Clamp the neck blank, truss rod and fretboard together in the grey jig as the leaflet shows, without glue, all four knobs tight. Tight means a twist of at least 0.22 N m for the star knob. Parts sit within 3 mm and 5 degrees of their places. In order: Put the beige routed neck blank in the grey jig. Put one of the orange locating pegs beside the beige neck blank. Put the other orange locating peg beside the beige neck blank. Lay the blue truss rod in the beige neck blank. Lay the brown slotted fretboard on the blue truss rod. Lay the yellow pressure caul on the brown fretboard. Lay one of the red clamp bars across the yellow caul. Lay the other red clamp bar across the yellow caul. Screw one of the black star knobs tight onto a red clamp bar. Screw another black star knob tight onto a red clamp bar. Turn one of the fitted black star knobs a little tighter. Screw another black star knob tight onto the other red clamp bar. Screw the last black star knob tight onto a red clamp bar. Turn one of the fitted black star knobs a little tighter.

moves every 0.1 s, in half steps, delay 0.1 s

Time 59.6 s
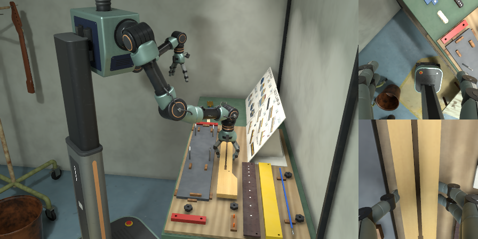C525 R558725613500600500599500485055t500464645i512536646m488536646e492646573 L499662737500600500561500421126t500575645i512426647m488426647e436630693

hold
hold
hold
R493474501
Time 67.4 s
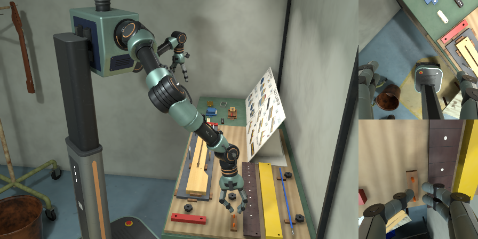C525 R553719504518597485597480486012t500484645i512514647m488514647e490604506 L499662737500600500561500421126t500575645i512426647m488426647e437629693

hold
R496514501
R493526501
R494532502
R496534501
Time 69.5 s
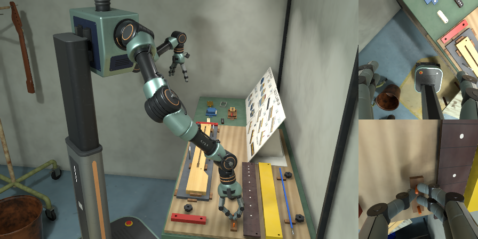C525 R553727504518597485597480486000t500490645i512506646m488504645e486614511 L499662737500600500561500421126t500575645i512426647m488426647e437629693

R497468500i500495498m500499499
R497472500
Rm500499500
R497496503
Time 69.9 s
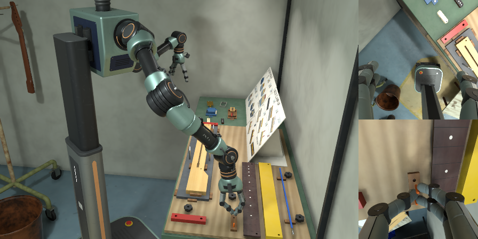C525 R553722504518597485597480486000t500491644i512506646m488503644e488607507 L499662737500600500561500421126t500575645i512426647m488426647e437629693

R498500501
hold
R493500511
R485496533
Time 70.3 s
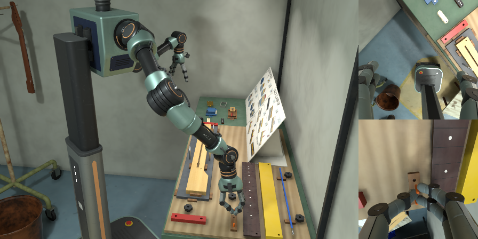C525 R553721505518597485597480486000t500491644i512506646m488503645e488607507 L499662737500600500561500421126t500575645i512426647m488426647e437629693

R475494561
R465492585497502500500
R461492601
R459490608
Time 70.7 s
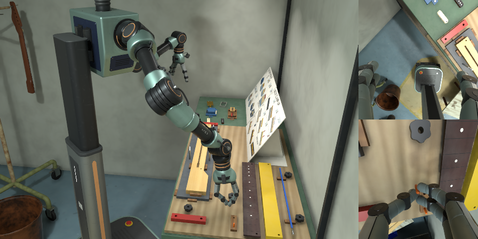C525 R546720522518597483597480486000t500491644i512506646m488503645e486607506 L499662737500600500561500421126t500575645i512426647m488426647e437629693

R461490604
R459492605
R460492607499500498500
R460494607497502500500
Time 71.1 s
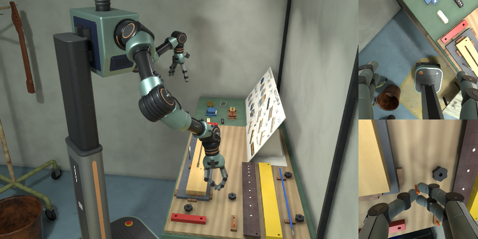C525 R538718544518597483597479486000t500491644i512506646m488503645e478617510 L499662737500600500561500421126t500575645i512426647m488426647e437629693

R459496608
R459498608
R459500608
R461504604499500498500
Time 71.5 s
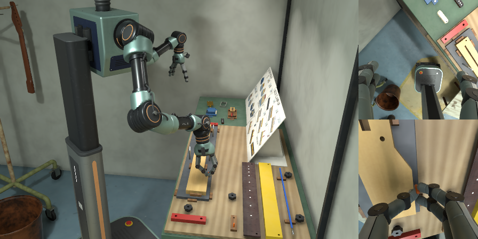C525 R531717564518597482597479485000t500491644i512506646m488503645e469631520 L499662737500600500561500421126t500575645i512426647m488426647e437629693

R465508590
R472514567t500503499i500494497
R483516542
R493510516
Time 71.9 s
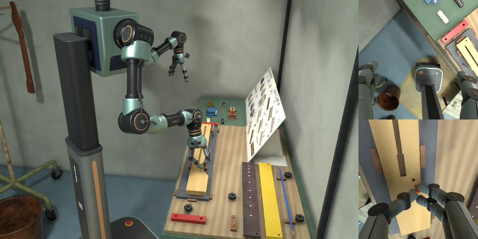C525 R524719581518596481597479485000t500491644i512506646m488503645e455645541 L498662737500600500561500421126t500575645i512426647m488426647e437629693

hold
hold
hold
R499504498498500501500
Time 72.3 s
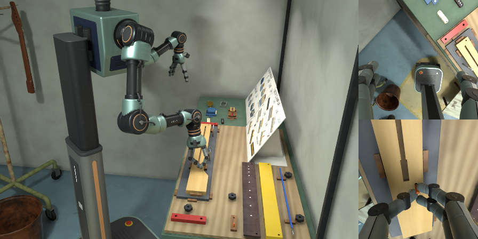C525 R524719582518597481597479485000t500491644i512506646m488503645e455645542 L499662737500600500561500421126t500575645i512426647m488426647e437629693

R500508497497500503500
hold
hold
hold
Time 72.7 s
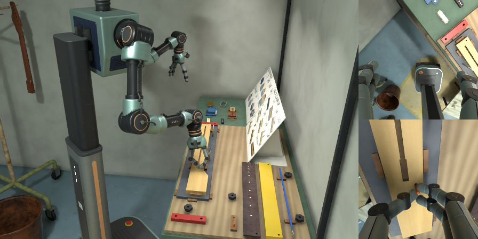C525 R525720581517596480597480486000t500491644i512506646m488503645e456646543 L499662737500600500561500421126t500575645i512426647m488426647e437629693

R499502498502500499500
R500502500504500499500
R500500500506500501500
R499500498506500501500
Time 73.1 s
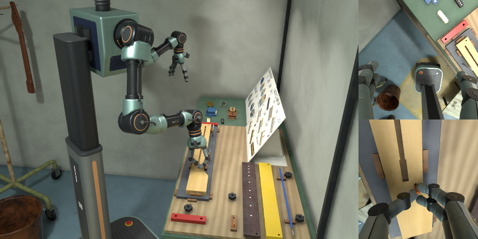C525 R525720582517597482597480485000t500491644i512506646m488503645e456645541 L498662737500600500561500421126t500575645i512426647m488426647e437629693

R499500498506498501500
hold
R498500501503500500500
hold
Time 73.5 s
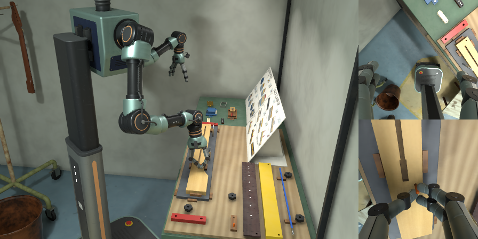C525 R525720582517597485597481485000t500491644i512506646m488503645e457644539 L499662737500600500561500421126t500575645i512426647m488426647e437629693

hold
R499502498
hold
R499502498501500502500
hold
R499500498500498503500
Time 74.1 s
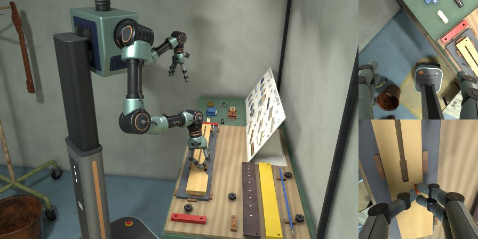C525 R525720581516598486597482485000t500491644i512506646m488503645e457644538 L499662737500600500561500421126t500575645i512426647m488426647e437629693

R499502498500498503500
R499504498
R497506500501500502500
R497506500
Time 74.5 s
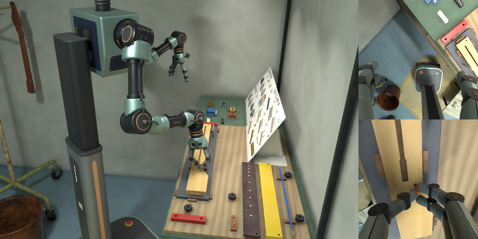C525 R525720581515598486598483486000t500491644i512506646m488503645e458644538 L499662737500600500561500421126t500575645i512426647m488426647e437629693

hold
hold
hold
R498504501
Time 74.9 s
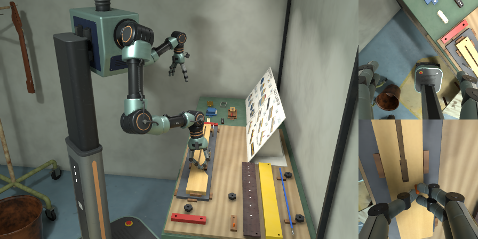C525 R525721581514598486598484486000t500491644i512506646m488503645e458644538 L499662737500600500561500421126t500575645i512426647m488426647e437629693

R498508501
hold
hold
hold
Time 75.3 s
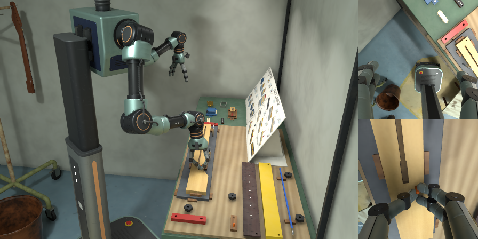C525 R525722582514598487598484486000t500491644i512506646m488503645e458644539 L499662737500600500561500421126t500575645i512426647m488426647e437629693

Rt500501500i500497499
Rt500501500i500499500
Rt500498500i500501500m500502500
Rt500497500i500503500m500503500
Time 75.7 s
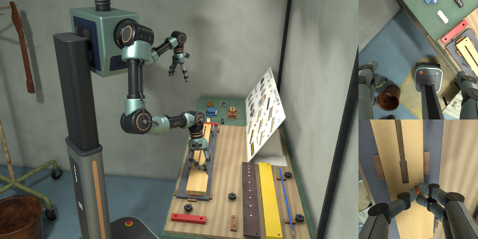C525 R525721582514598487598484486000t500491645i512507646m488503645e458644539 L499662737500600500561500421126t500575645i512426647m488426647e437629693

Rt500495500i500504499m500505500
R497502500t500494501i500506500m500508501
Rt500493501m500508501
Rt500493501i500504501m500506501
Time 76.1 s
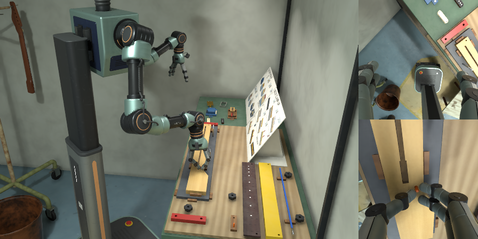C525 R525721582514598487598484486006t500487644i512512646m488509645e458644539 L499662737500600500561500421126t500575645i512426647m488426647e437629693

R497496500501500502500t500493501m500504501
R497482500503500503500t500493502
R499474498508500507500t500499501
R500472497513500513500t500503500
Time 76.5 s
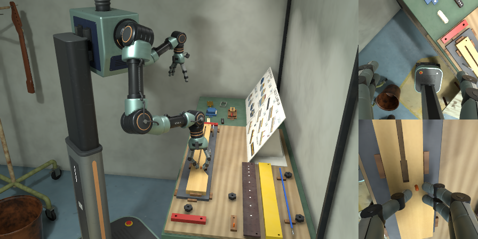C525 R525719582513598488598486485017t500480646i512514647m488514646e460643536 L499662737500600500561500421126t500575645i512426647m488426647e437629693

R500474497517500517500
R500478497517500517500t500503500
R500486497513500513500
R500494500
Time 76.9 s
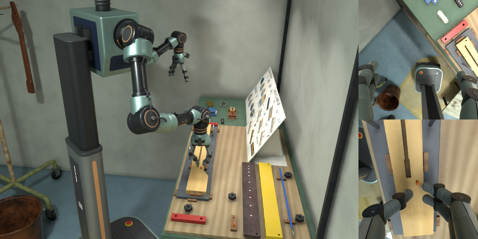C525 R525714581503600498599497485014t500483646i512514647m488514646e468638529 L499662737500600500561500421126t500575645i512426647m488426647e437629693

hold
hold
hold
R504502479499500498500
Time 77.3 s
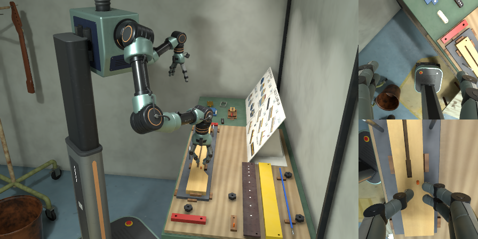C525 R525713581500600500599500485013t500484646i512514647m488514646e470636527 L498662737500600500561500421126t500575645i512426647m488426647e437629693

R511504453
R518508424497500497500
R526508405496500495500
R527508396495500494500
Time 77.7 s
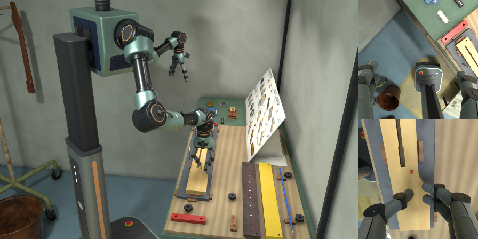C525 R528714570502600499599498485013t500484646i512514647m488514646e476625516 L499662737500600500561500421126t500575645i512426647m488426647e437629693

R527508393495500494500
R527506396495500494500
R528506395494500492500
R527508396494500492500
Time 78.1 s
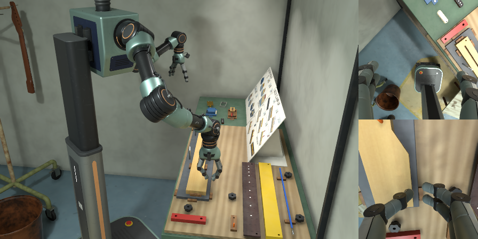C525 R534715550505600495599494485013t500484646i512514647m488514646e483612508 L499662737500600500561500421126t500575645i512426647m488426647e437629693

R528508395494500492500
R528506395492500491500
R527506393491500492500
R527508393492498493500
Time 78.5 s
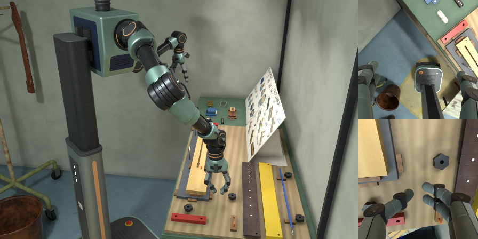C525 R541717525512599490598487485013t500484646i512514647m488514646e490599504 L499662737500600500561500421126t500575645i512426647m488426647e437629693

R527508393495500494500
R527508396495500494500
R526506399495500494500
R520506420496500495500
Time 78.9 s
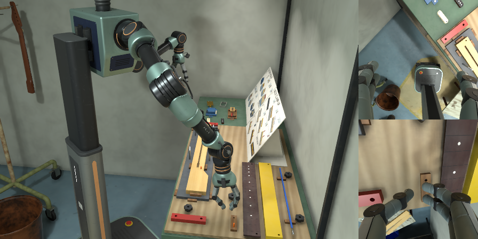C525 R548718502516598486597482486013t500484646i512514647m488514646e490599504 L499662737500600500561500421126t500575645i512426647m488426647e437629693

R513504440496500495500
R505504471
R500502490
hold
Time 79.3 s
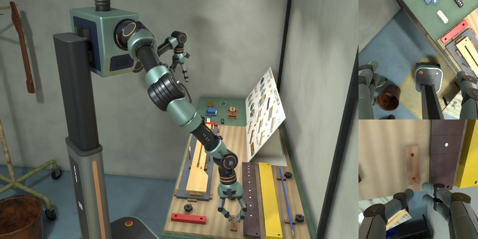C525 R551719492518597485597480486013t500484646i512514647m488514646e489602505 L499662737500600500561500421126t500575645i512426647m488426647e437629693

hold
R500522500
R500542500
R497546503
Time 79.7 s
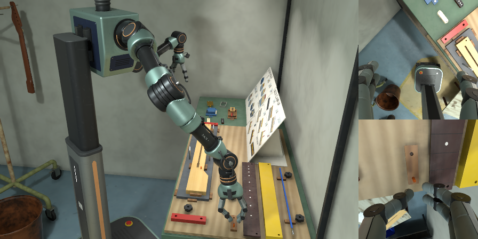C525 R551721492518597484597480487013t500484646i512514647m488514646e488604506 L499662737500600500561500421126t500575645i512426647m488426647e437629693

R497534503
R497520503
hold
hold
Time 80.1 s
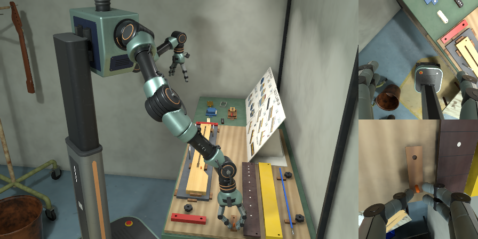C525 R551728492518597484597480486013t500484646i512514647m488514646e486614511 L499662737500600500561500421126t500575645i512426647m488426647e437629693

hold
Rt500505500i500496500m500496500
Ri500495500
Rt500506500i500495500m500495500
Rt500506500i500495500m500495500
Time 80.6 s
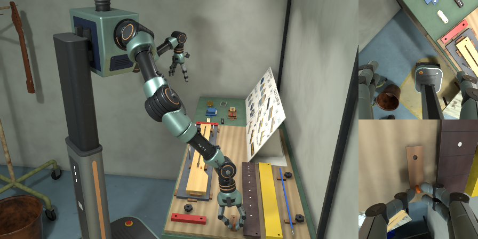C525 R551728492518597484597480486006t500487646i512511647m488511646e486614511 L499662737500600500561500421126t500575645i512426647m488426647e437629693

Rt500500499i500495500m500495500
Ri500495500m500495500
Rt500505498i500499499m500499499
Rt500509497i500497498m500498498
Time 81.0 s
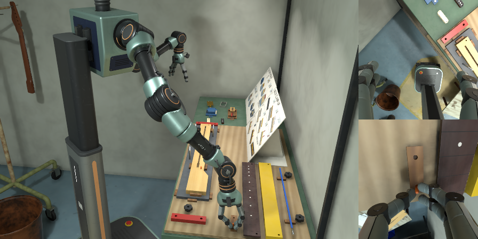C525 R551728492518597484597480486002t500487646i512506647m488506647e486614511 L499662737500600500561500421126t500575645i512426647m488426647e437629693

R499500498t500511497i500497498m500498498
R502492499
R502482499
R503470500
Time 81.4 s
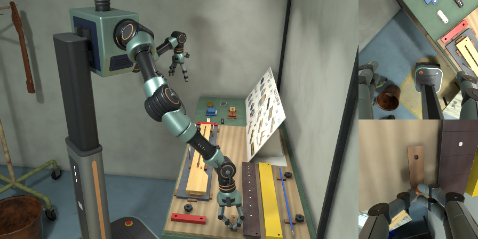C525 R550727492517597484597480486000t500489646i512507646m488504645e486614510 L498662737500600500561500421126t500575645i512426647m488426647e437629693

R497468500t500505498i500494497
R496476501i500493497m500499500
hold
hold
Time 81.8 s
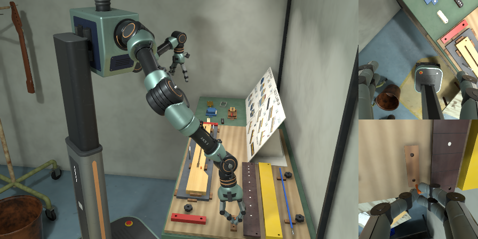C525 R551722492518597484597480486000t500493645i512508646m488504645e488606506 L499662737500600500561500421126t500575645i512426647m488426647e437629693

hold
R499488498
R497478500
R498482501
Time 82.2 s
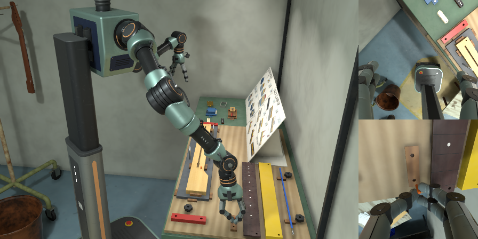C525 R551721492518597484597480486000t500493645i512508646m488504645e488604506 L499662737500600500561500421126t500575645i512426647m488426647e437629693

hold
hold
R497500500
hold
hold
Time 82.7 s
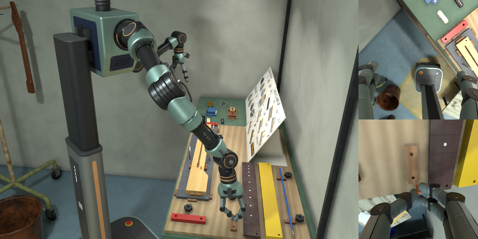C525 R551718492518597484597480486000t500493645i512508646m488504645e490601505 L499662737500600500561500421126t500575645i512426647m488426647e437629693

B500500501
B501504507
B503511518
Rt500503499i500492497 B506519531
B508527544
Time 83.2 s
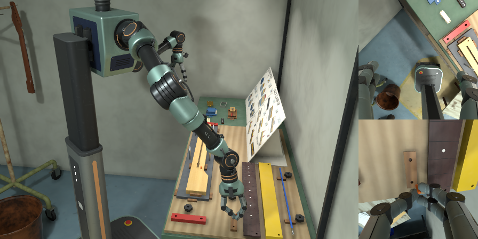C525 R553719496518597485597480489000t500493645i512508646m488504645e491600508 L495662739500600500563500422126t500575645i512426647m488426647e434629696

B509534554
B510540564
B511543572
R497502493500502500500 B512546576
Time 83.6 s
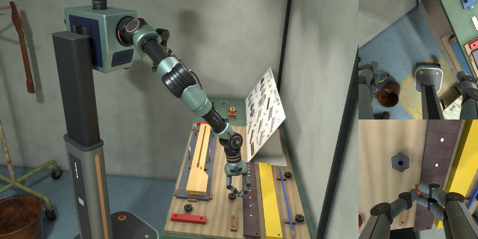C525 R564718541521597488598480506000t500492645i512507646m488504645e502600544 L463663770500600500576500435126t500575645i512426647m488426647e407630715

B512547577
B511547577
B510545575
B511544572
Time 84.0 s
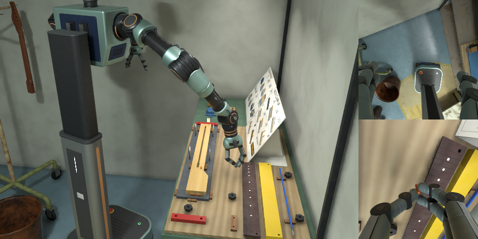C525 R566718594523597493594480527000t500492645i512507646m488504645e505601585 L417662795500600500589500454126t500575645i512426647m488426647e375630729

B510539564
B509532554
B507527545
B506518531
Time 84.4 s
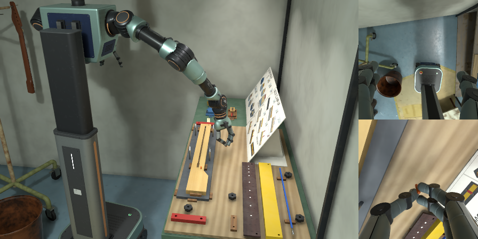C525 R559717637524597497588480544000t500492645i512507646m488504645e502601615 L376663808501600500596499470126t500575645i512426647m488426647e350630736

B503510517
hold
hold
hold
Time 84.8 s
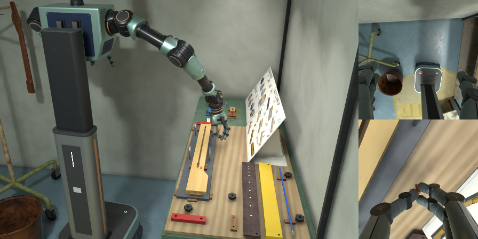C525 R558719648524597498586480548000t500492645i512507646m488504645e501599620 L367663811500600500597500475126t500575645i512426647m488426647e344631736

hold
hold
hold
hold
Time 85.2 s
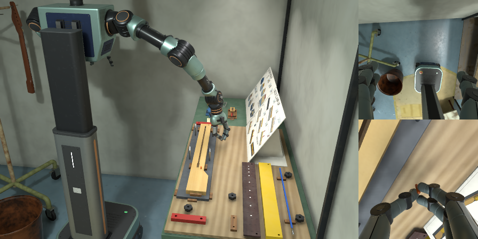C525 R557718647524597498586480548000t500492645i512507646m488504645e501599620 L367662810500600500597500475126t500575645i512426647m488426647e344631736

hold
hold
hold
R505490516500506500500
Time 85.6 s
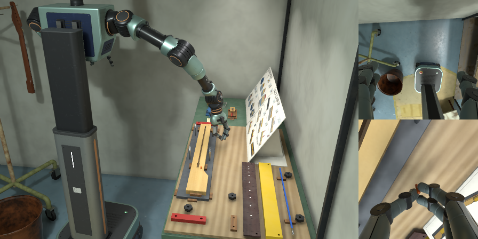C525 R557718647524597498586480548000t500492645i512507646m488504645e501599619 L367662810500600500597500475126t500575645i512426647m488426647e344631736

R511482540500512500500
R516472564501522502500
R517464579501530502500
R511460584501534502500
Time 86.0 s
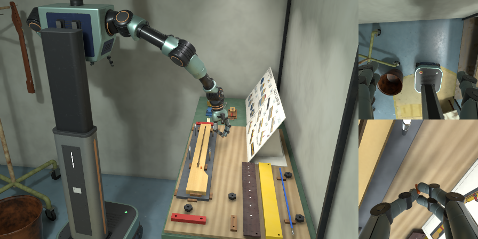C525 R560714657523597496591481537000t500492645i512507646m488504645e503600624 L367663810500600500597500475126t500575645i512426647m488426647e344631736

R499466578500534500500
R483480575500536500500 L498500494
R470492578500536500500
R456508582500534500500
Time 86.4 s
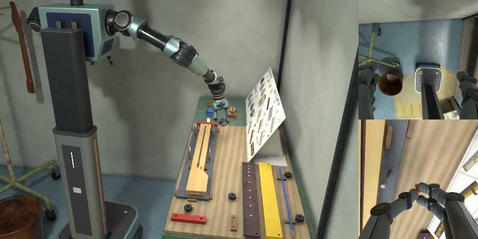C525 R559709675520597490597481512000t500492645i512507646m488504645e502608631 L367662810500600500597500475126t500575645i512426647m488426647e344631736

R446520582499530498500
R440532582500526497500
R443536572500522497500
R455534552500516500500
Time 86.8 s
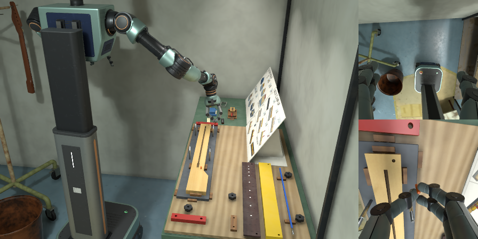C525 R548713692518597486598480492000t500492645i512507646m488504645e494625641 L367662810500600500597500475126t500575645i512426647m488426647e344631736

R469528535500510500500
R484518515
hold
hold
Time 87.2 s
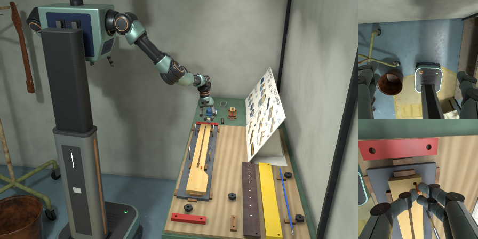C525 R543718700517597484597480485000t500492645i512507646m488504645e490630646 L367663810500600500597500475126t500575645i512426647m488426647e344631735

hold
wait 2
R501500494
R502500493
hold
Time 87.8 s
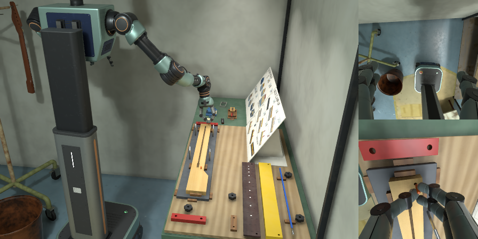C525 R543718699517597484597480486000t500492645i512507646m488504645e490630646 L367663810500600500597500475126t500575645i512426647m488426647e344631736

R501500494
hold
hold
R497504497500500503500
R496506495
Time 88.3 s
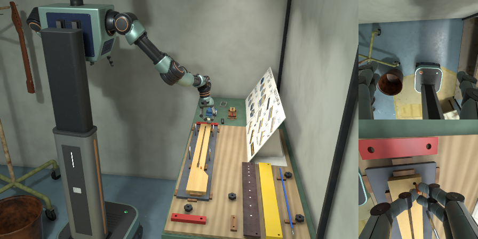C525 R543719699517597484597481486000t500492645i512507646m488504645e490630646 L367662810500600500597500475126t500575645i512426647m488426647e344631736

R496504495500500503500
hold
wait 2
R499502498
hold
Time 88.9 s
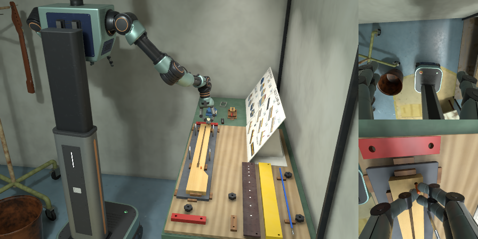C525 R543719699515597484597482486000t500492645i512507646m488504645e490630647 L367662810500600500597500475126t500575645i512426647m488426647e344631736

R499502498
hold
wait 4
R497500497
hold
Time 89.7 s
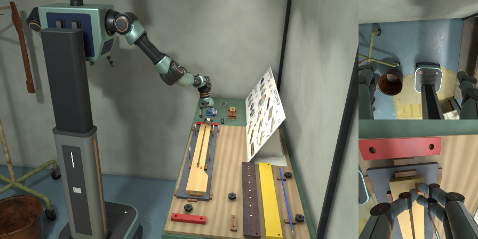C525 R543719699515597484597482486000t500492645i512507646m488504645e490630647 L367662810500600500597500475126t500575645i512426647m488426647e344631736

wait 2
R501500494
hold
R501500494502500499500
hold
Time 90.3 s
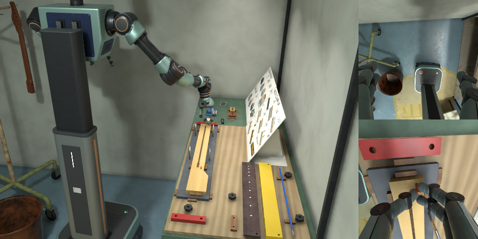C525 R542719699516597484597482486000t500492645i512507646m488504645e490630647 L367662810500600500597500475126t500575645i512426647m488426647e344631736

hold
hold
R499502496
R499506496
hold
